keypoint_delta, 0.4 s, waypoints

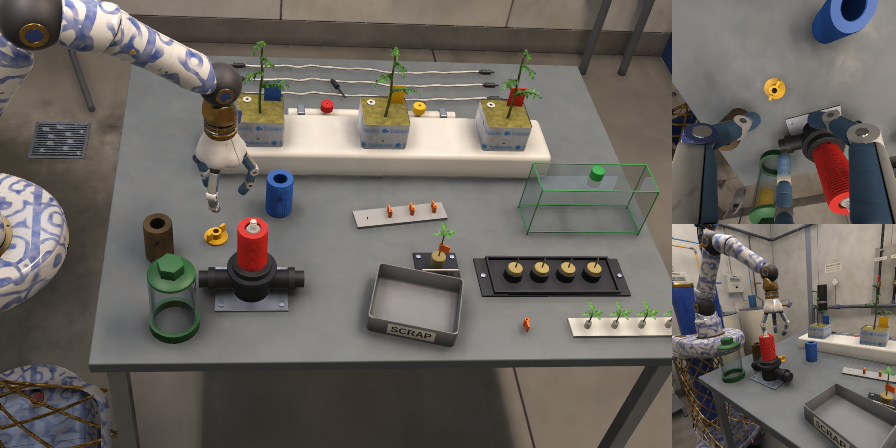R -114 1170 1201, 1 100 0, 74 -1 -67, 61, tips 0 -38 146, 34 19 146, -33 20 146. Base. Camera 1326, 6 72 69, 100 -9 0

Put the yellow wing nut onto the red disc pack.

R486590524495500503503501498t500501500i499499500m501500500 B500500500
